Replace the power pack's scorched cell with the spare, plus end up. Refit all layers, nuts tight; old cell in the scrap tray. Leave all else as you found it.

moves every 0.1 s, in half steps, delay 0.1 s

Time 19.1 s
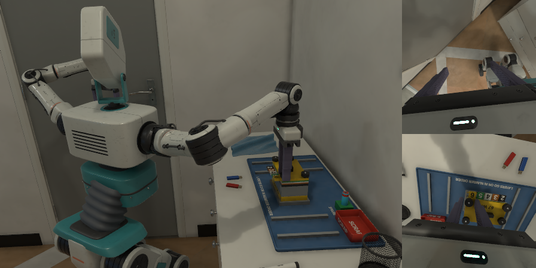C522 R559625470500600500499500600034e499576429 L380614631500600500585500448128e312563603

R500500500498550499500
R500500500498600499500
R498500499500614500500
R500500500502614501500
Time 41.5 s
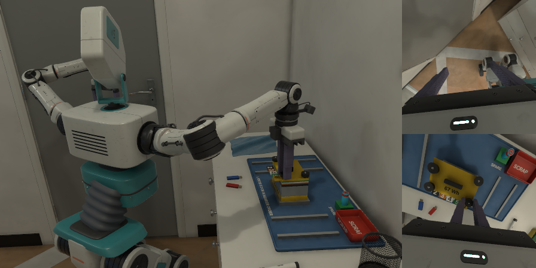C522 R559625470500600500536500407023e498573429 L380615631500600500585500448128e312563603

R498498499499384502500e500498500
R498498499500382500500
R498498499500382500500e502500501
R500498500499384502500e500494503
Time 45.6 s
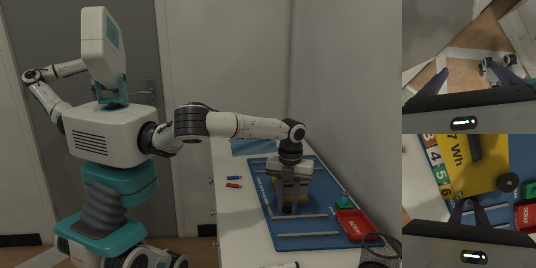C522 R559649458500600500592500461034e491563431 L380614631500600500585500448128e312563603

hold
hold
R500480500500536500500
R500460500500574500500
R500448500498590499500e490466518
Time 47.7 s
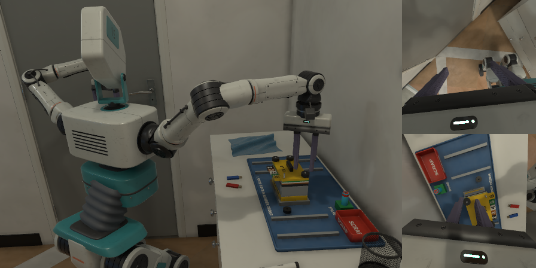C522 R574618470499600500411499546034e503553445 L380614631500600500585500448128e312563603

hold
R500500500500502500500
hold
hold
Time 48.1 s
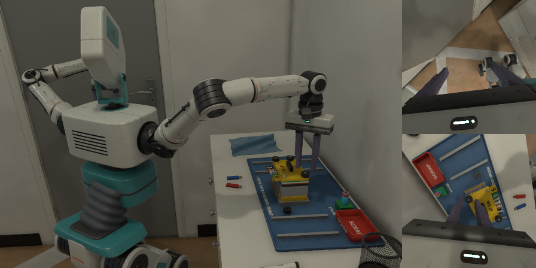C522 R575619471499600500417499556034e504552447 L380614631500600500585500448128e312563603

R498514499498506499500
R498526499498512499500
R501528498500514500500
R500526500500510500484
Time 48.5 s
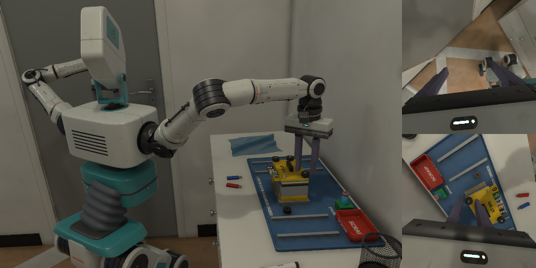C522 R575622470500600499420500561034e504552447 L380614631500600500585500448128e312563603

R502516501500500500500
R500504500500492500500
R500500500500492500500
hold
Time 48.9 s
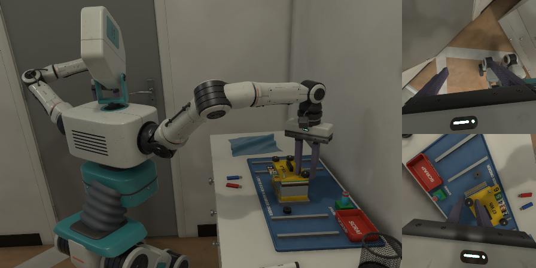C522 R575625470500600500420500560026e505552446 L380614631500600500585500448128e312563603

R500500500
hold
R500500500500500500492
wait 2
R500500500500450500500
R500500500500400500500e506536474
R500500500502384501500
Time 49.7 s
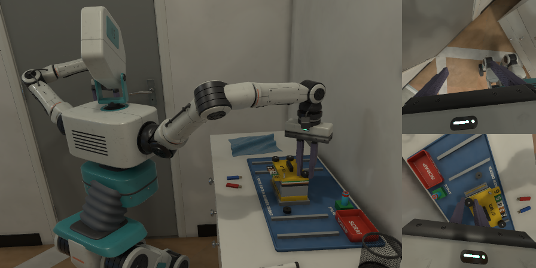C522 R575625470500600499412500547025e505554445 L380614631500600500585500448128e312563603

R500500500502382501504
R500500500502382501500
R500500500502384501500
R500500500500384500500
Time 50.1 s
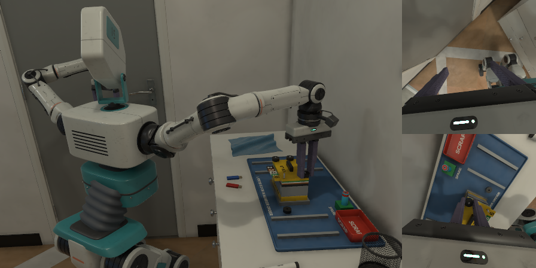C522 R575625470500600500408500460023e507562440 L380614631500600500585500448128e312563603

R500500500500382500500
R500500500500382500500
R500500500500384500500e510530490
R500500500500384500500
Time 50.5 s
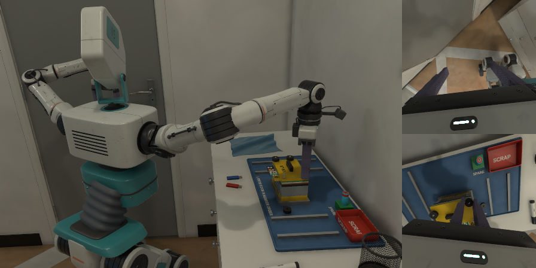C522 R575625470500600500474500403023e508567438 L380614631500600500585500448128e312563603

R500500500500384500500
R500500500500384500500
R500500500500382500500e503504500
R500500500499382502500
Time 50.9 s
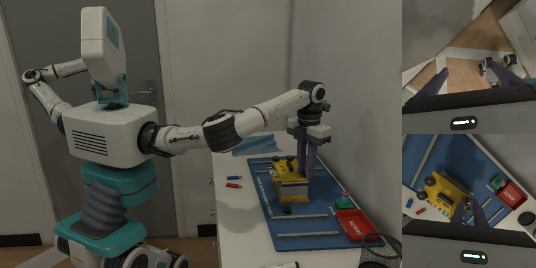C522 R575625470500600500559500419023e510573436 L380614631500600500585500448128e312563603

R500500500499384502500
R500500500500384500500e499494502
R500500500500382500500
R500500500500382500500
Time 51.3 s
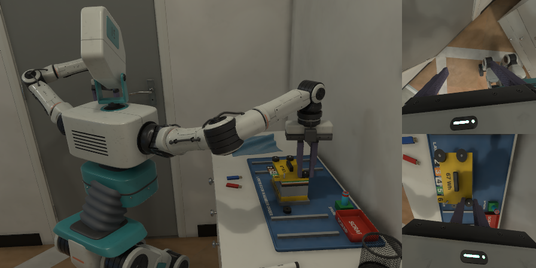C522 R575625470500600500600500496023e510573437 L380614631500600500585500448128e312563603

R500500500500384500500e502498501
R500500500500384500500
R500500500500386500511e503504500
R500500500500404500500e499488504
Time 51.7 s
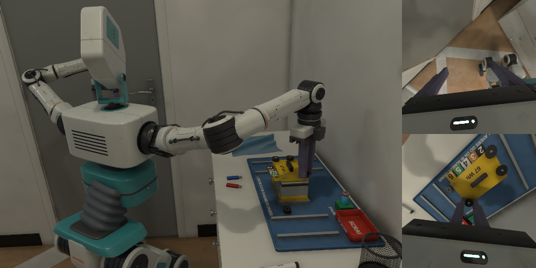C522 R575625470500600500565500576023e510573436 L380614631500600500585500448128e312563603

R500500500500428500500
R500500500499460502500
hold
R501500498500498500500
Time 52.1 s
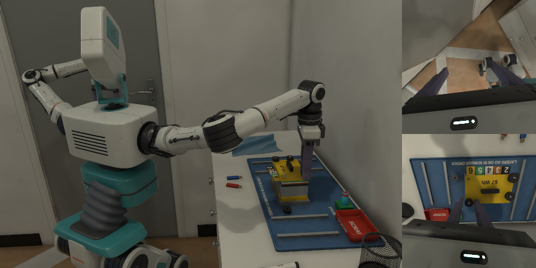C522 R575625471500600500515500599034e510573437 L380614631500600500585500448128e312563603

hold
hold
hold
R500500500500550500500
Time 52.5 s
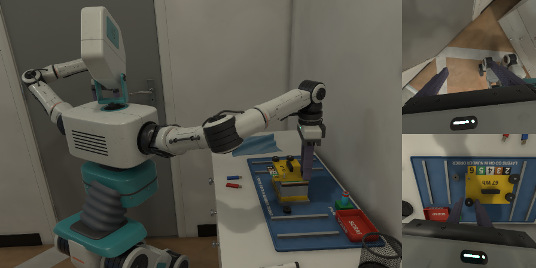C522 R575625470500600500514500599034e510573437 L380614631500600500585500448128e312563603

R500500500500598500500
R499500502500614500500
R499500502500614500500
R500500500500614500500
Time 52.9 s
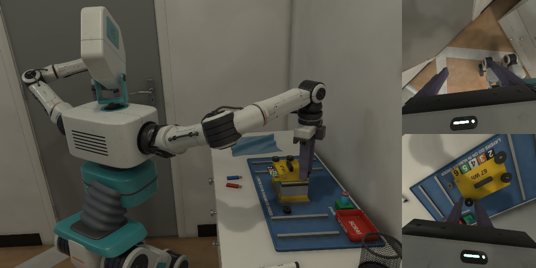C522 R575625470500600500567500574034e509569438 L380614631500600500585500448128e312563603

R500500500500616500500
R500500500500616500500
R500500500500614500500
R500500500500614500500
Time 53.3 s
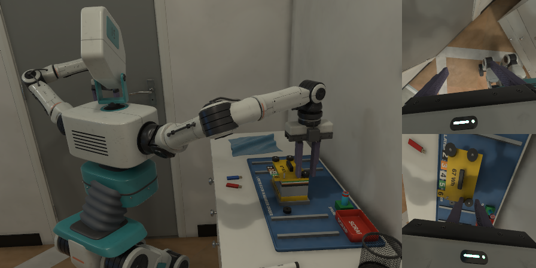C522 R575625470499600500600501495034e507563440 L380614631500600500585500448128e312563603

R500500500501614498500
R500500500500614497500
R500500500500614500500
R500500500500616500500
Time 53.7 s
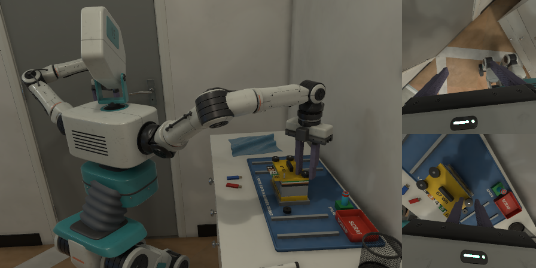C522 R575625470500600500560500420034e505556443 L380614631500600500585500448128e312563603

R500500500500616500500
R500500500500614500500
R500498500500614500500e497482516
R500498500500614500500e498500499
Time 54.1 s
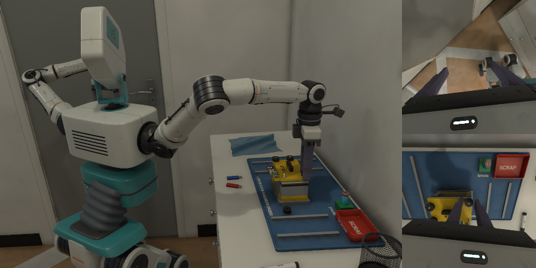C522 R575625470500600500475500403034e504549449 L380614631500600500585500448128e312563603

R500500500500614500500e501504496
R500502500500614500500e500498503
R500500500500614500500e500498503
R500500500499614502500e501502498
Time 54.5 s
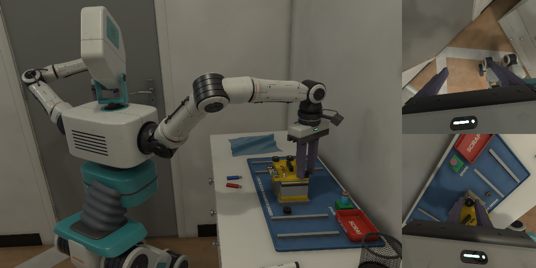C522 R575625470500600500410500457034e504549450 L380614631500600500585500448128e312563603

R500500500500610500500e501502498
R500500500500588500500e498500499
R500500500500562500484
R500500500500532500500
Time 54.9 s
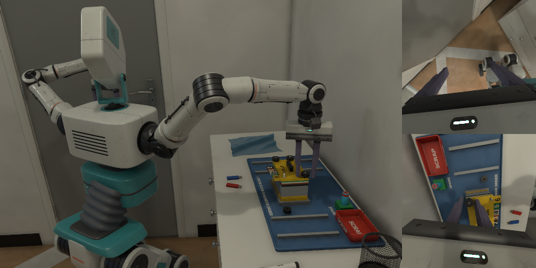C522 R575625470500600500406500534034e504549449 L380614631500600500585500448128e312563603

hold
hold
hold
hold
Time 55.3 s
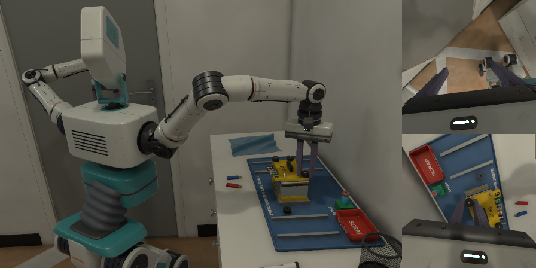C522 R575625470500600500412500548025e504548450 L380614631500600500585500448128e312563603

R500500500500492500500
R500500500500450500492
R500500500500406500500
R500500500500388500500e508538468
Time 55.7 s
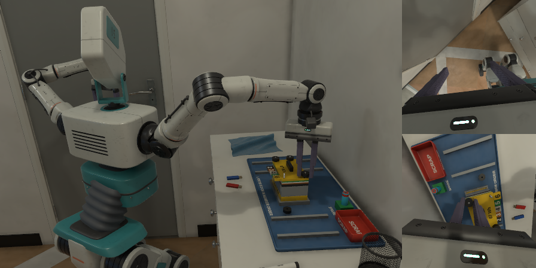C522 R575625470500600500405500532024e504549449 L380614631500600500585500448128e312563603

R500500500500384500500
R500500500500384500500
R500500500500384500500
R500500500500382500500
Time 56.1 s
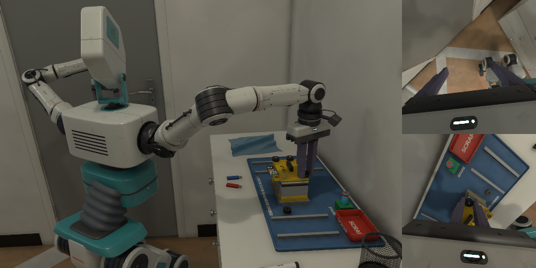C522 R575625470500600500415500448024e505557443 L380614631500600500585500448128e312563603

R500500500500382500500
R500500500500384500500
R500500500500384500500
R500500500500384500500e510534488
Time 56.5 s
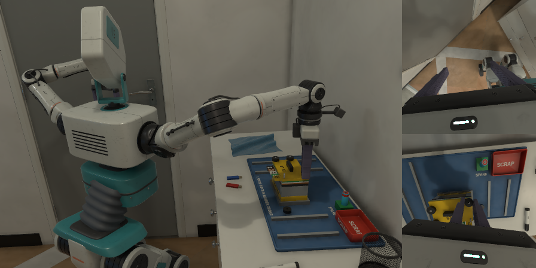C522 R575625470500600500488500401024e507563439 L380614631500600500585500448128e312563603

R500500500500384500500
R500500500500384500500
R500500500500382500500
R500500500500382500500
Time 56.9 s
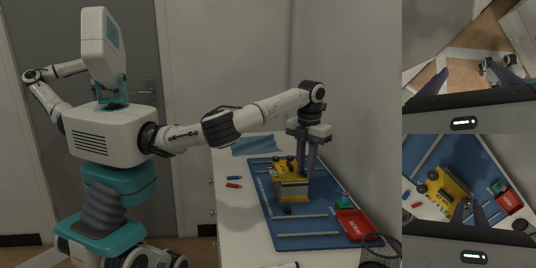C522 R575625470500600500570500429024e509570437 L380614631500600500585500448128e312563603

R500500500499384502500
R500500500499384502500e502500501
R500500500500384500500
R500500500502384501500e500502500
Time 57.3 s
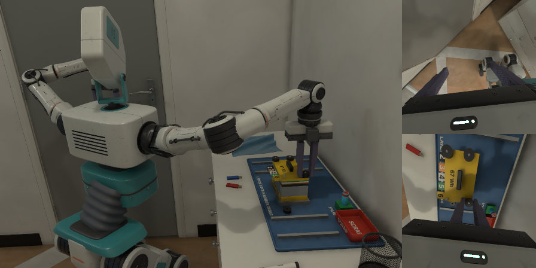C522 R575625470500600500599500511024e510573437 L380614631500600500585500448128e312563603

R500500500502382501500e499496502
R500500500500382500500
R500500500500386500510e499496502
R500500500500404500500
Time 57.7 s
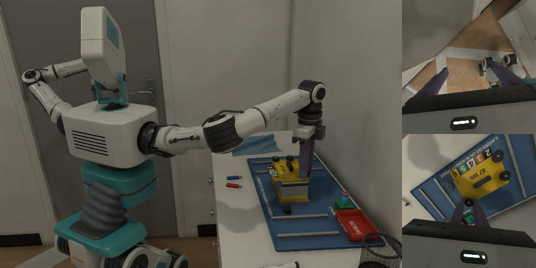C522 R575625470500600500554500584024e510573437 L380614631500600500585500448128e312563603

R500500500500428500500
R500500500500460500500
hold
hold
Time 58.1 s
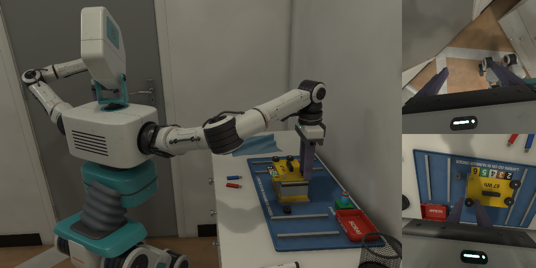C522 R575625470500600500501500600034e510573437 L380614631500600500585500448128e312563603

hold
hold
R500500500500550500500
R500500500500600500500
R500500500500614500500
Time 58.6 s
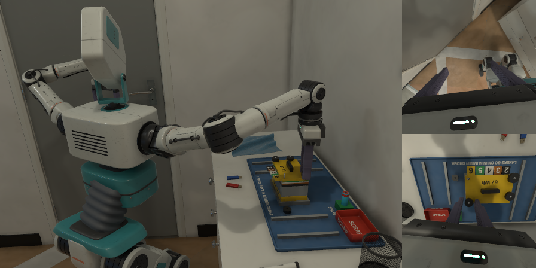C522 R575625470500600500527500596034e510572437 L380614631500600500585500448128e312563603

R500500500500616500500
R500500500500618500500
R500500500500616500500
R500500500500616500500
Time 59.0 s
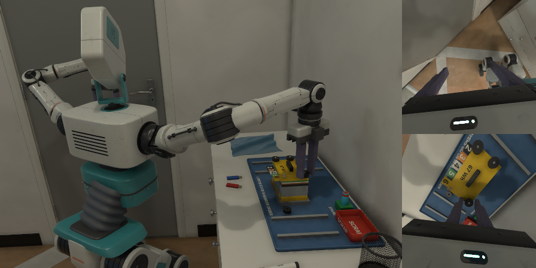C522 R575625471500600500592500539034e508567438 L380614631500600500585500448128e312563603

R500500500500618500500
R500500500500616500500
R500498500500616500500
R500498500498616499500
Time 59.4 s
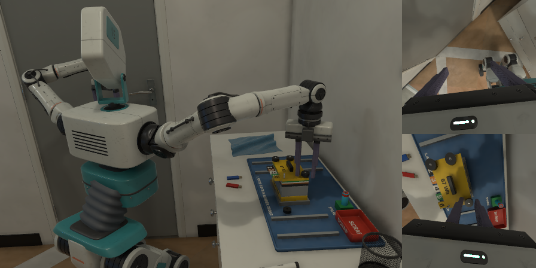C522 R575625470499600500588501453034e507561441 L380614631500600500585500448128e312563603

R500500500498616499500
R500500500501616498500
R500500500501616498500
R500500500500616500500
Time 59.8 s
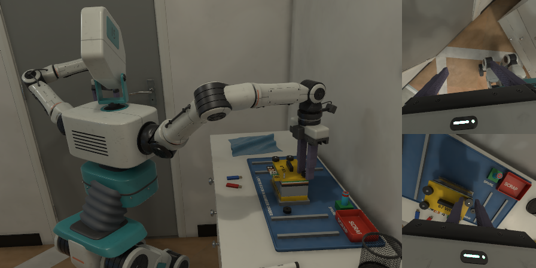C522 R575625470500600500518500402034e505553446 L380614631500600500585500448128e312563603

R500500500500616500500
R500500500500618500500e495474525
R500500500500618500500e498488512
R500500500500616500500e500498503
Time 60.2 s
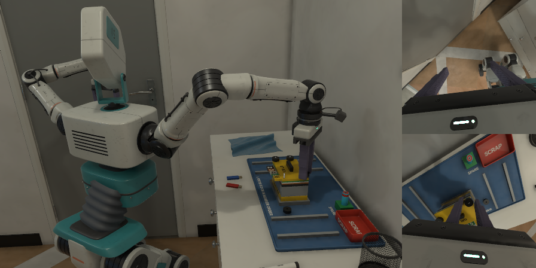C522 R575625470500600500434500425034e503547452 L380614631500600500585500448128e312563603

R500500500500616500500e500500500
R500500500500616500500e502498501
R500500500500612500500e503504497
R500500500499594502500e502512488
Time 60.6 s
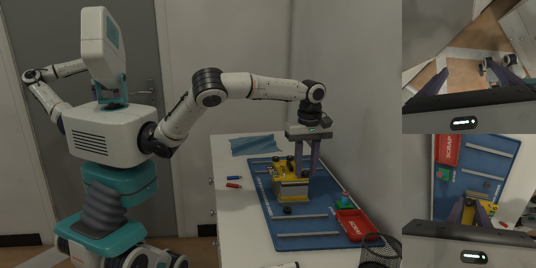C522 R575625470500600500400500504034e503546452 L380614631500600500585500448128e312563603

R500500500500572500484
R500500500500540500500
hold
hold
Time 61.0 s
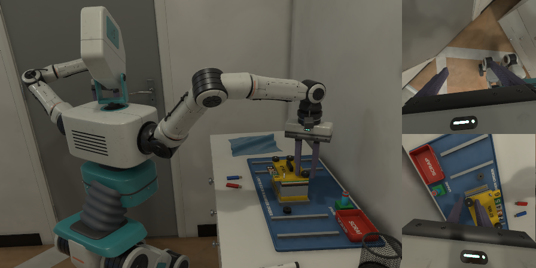C522 R575625470500600500412500547034e503546452 L380614631500600500585500448128e312563603

hold
hold
R500500500500492500500
R500500500500450500493e504520480
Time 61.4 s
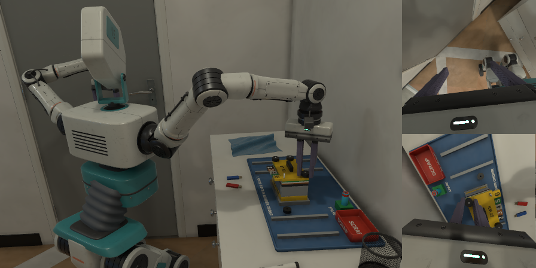C522 R575625470500600500411500546024e503546452 L380614631500600500585500448128e312563603

R500500500500406500504
R500500500500388500500
R500500500500384500500
R500500500500384500500
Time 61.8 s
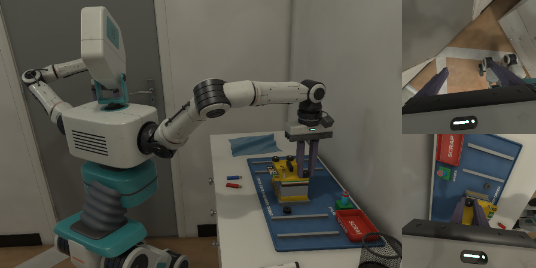C522 R575625470500600500402500478024e504552447 L380614631500600500585500448128e312563603

R500500500502384501500
R500500500502382501500
R500500500500382500500
R500500500500384500500
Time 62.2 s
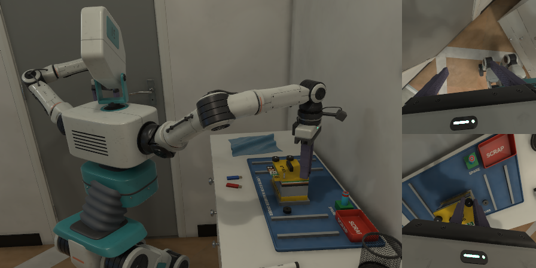C522 R575625470500600500457500410024e506559442 L380614631500600500585500448128e312563603

R500500500500384500500
R500500500500384500500e510534485
R500500500502384501500
R500500500502384501500
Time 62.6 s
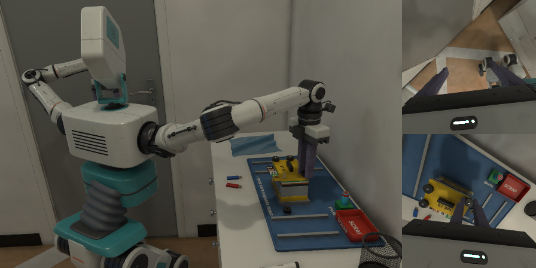C522 R575625470500600500543500410024e508566439 L380614631500600500585500448128e312563603

R500500500500384500500
R500500500500382500500
R500500500502382501500
R500500500502384501500e501508498
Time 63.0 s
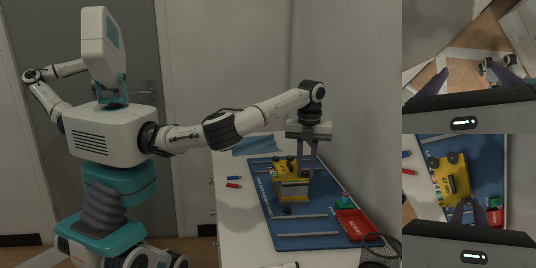C522 R575625470500600500598500478024e510571437 L380614631500600500585500448128e312563603

R500500500500384500500
R500500500500384500500
R500500500500382500500e499494502
R500500500500382500500
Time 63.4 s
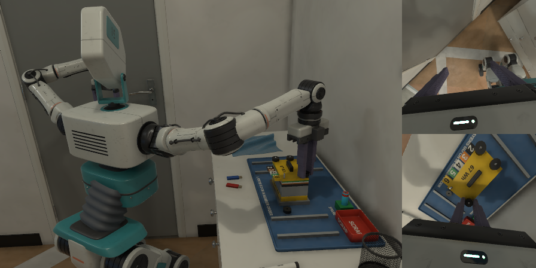C522 R575625470500600500578500562024e510574436 L380614631500600500585500448128e312563603

R500500500500388500510
R500500500500404500500
R500500500500426500500
R500500500500460500500
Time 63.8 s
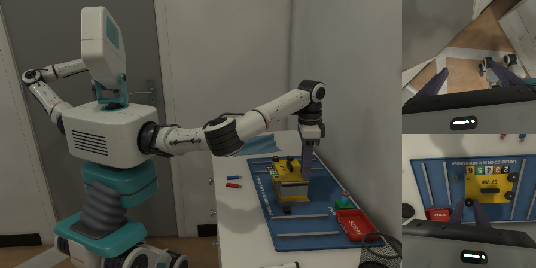C522 R575625470500600500511500599034e511574436 L380614631500600500585500448128e312563603

R500500500500488500500
R500500500
hold
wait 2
R500500500500550500500
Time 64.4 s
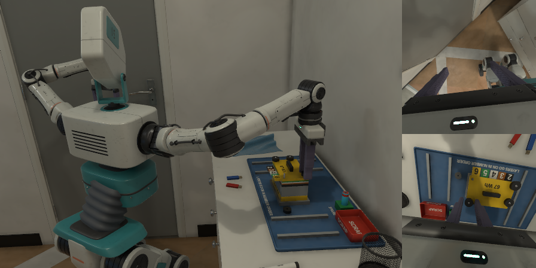C522 R575625470500600500500500600034e511575436 L380614631500600500585500448128e312563603

R500500500500600500500
R500500500500616500500
R500500500500616500500
R500500500500616500500
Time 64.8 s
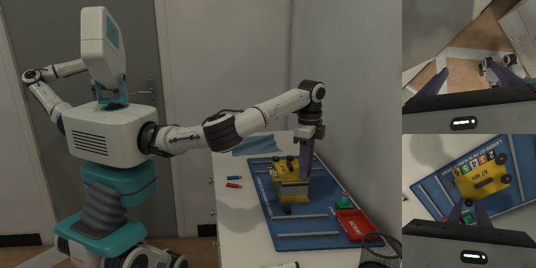C522 R575625470500600500565500576034e510572437 L380614631500600500585500448128e312563603

R500500500500616500500
R500500500500616500500
R500500500500618500500
R500500500501618498500
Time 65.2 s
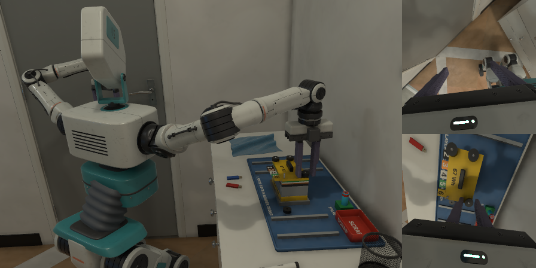C522 R575625471499600500600501497034e508567439 L380614631500600500585500448128e312563603

R500500500501616498500
R500500500500616500500
R500500500500616500500
R500498500500616500500
